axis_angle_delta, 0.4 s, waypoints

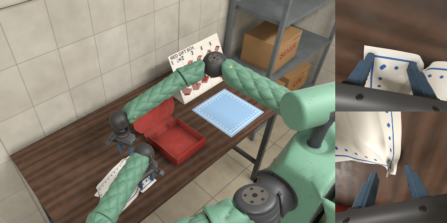R 761 249 53, -9 0 -100, 94 33 -8, 45. L 582 279 13, 0 0 -100, -2 100 0, 59. Base. Camera -81 777 1214, 53 -51 -68, -70 -72 0

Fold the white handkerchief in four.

right position: 0.0 0.8 0.6; rotation: 0.06 -0.09 0.99 15.5; gripper: 5.4
left position: 0.0 0.0 -0.6
base: 0.0 0.0 0.0
